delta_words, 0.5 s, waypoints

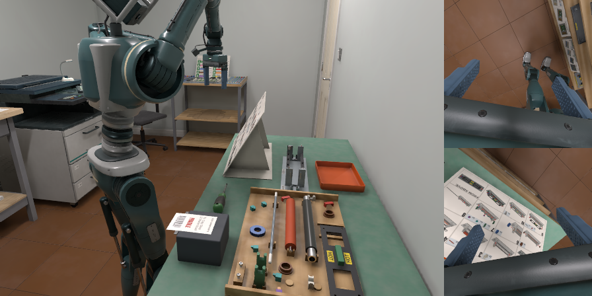R -30 203 1304, 0 100 0, -62 0 78, 110. L -287 263 1549, 0 100 0, 62 0 -78, 110. Base. Camera 532, 0 35 94, 100 1 0

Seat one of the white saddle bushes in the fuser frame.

R right 54 down 10 near 179 cw 15 B500500500
